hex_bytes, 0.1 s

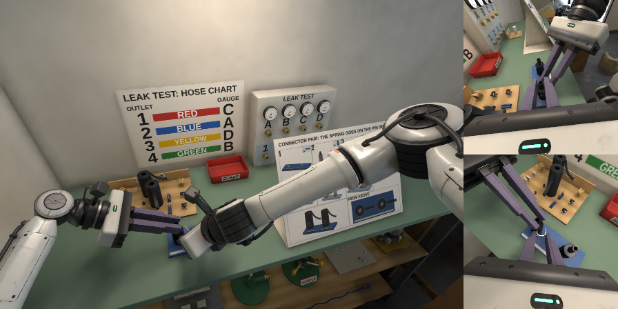R -115 505 355, -48 77 43, 67 0 74, 24. L -148 470 364, 82 52 24, 28 1 -96, 18. Base. Camera 552, 0 56 83, 100 0 0

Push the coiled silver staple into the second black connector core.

800800800800800800DB9800800800800800800DC0800800800
